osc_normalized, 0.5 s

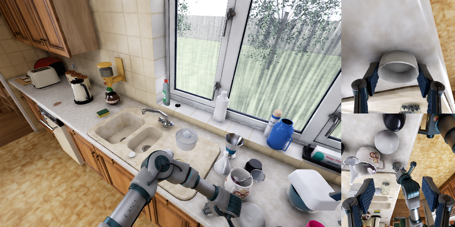R 454 -345 340, 3 42 -91, -100 8 1, 73. L 483 -14 14, 28 27 -92, -72 70 -1, 58. Base. Camera 77 28 832, 76 31 -58, 37 -93 0

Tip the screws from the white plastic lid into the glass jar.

[0.000, 0.000, 0.000, 0.000, 0.000, 0.000, -0.53, 0.002, 0.002, -0.001, 0.000, 0.000, 0.000, -0.71, 0.000, 0.000, 0.000]
